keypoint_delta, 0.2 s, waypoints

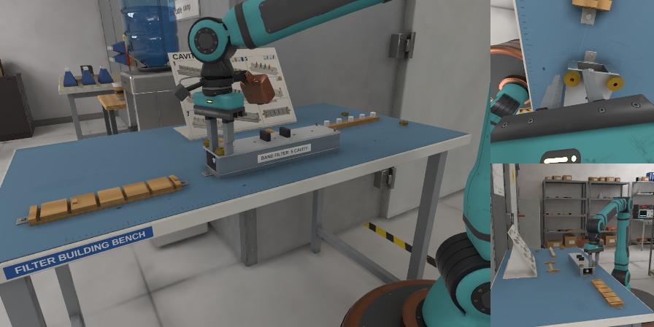R -61 222 687, 0 100 0, -75 0 66, 36. Camera 295, -1 36 93, 100 4 0

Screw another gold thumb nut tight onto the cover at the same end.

R500500499513501529487501474
